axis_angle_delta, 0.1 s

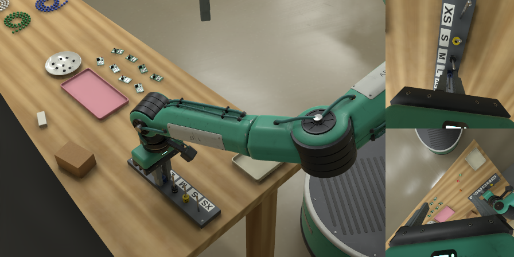R 577 27 345, 0 0 -100, 0 100 0, 110. L 712 254 30, 1 0 -100, 80 60 0, 14. Camera 640 1118 1104, -1 -68 -73, -99 9 -7

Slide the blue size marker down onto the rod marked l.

right position: 0.0 0.0 0.0; rotation: 0.73 -0.68 -0.07 0.1
left position: 0.0 -0.1 0.0; rotation: -0.61 0.79 -0.04 0.1; gripper: 3.6
